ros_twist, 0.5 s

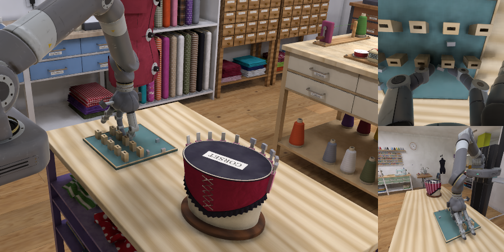R 620 296 812, 0 0 -100, 12 99 0, 27, tips 0 -26 176, 30 125 157, 0 25 178, -30 125 157. Base. Camera -201 -898 1520, 63 65 -42, 73 -68 4

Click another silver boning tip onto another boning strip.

twist: {linear: {x: 0.000, y: 0.000, z: 0.000}, angular: {x: 0.00, y: 0.00, z: 0.00}}
gripper: {position: 0.007}
thumb: {thumb_x: 0.000, thumb_y: 0.013, thumb_z: -0.001}
index: {index_x: 0.000, index_y: 0.000, index_z: 0.000}
middle: {middle_x: 0.000, middle_y: -0.016, middle_z: -0.001}
ring: {ring_x: 0.000, ring_y: 0.000, ring_z: 0.000}
cmd_vel: {linear: {x: 0.000, y: 0.000}, angular: {z: 0.000}}
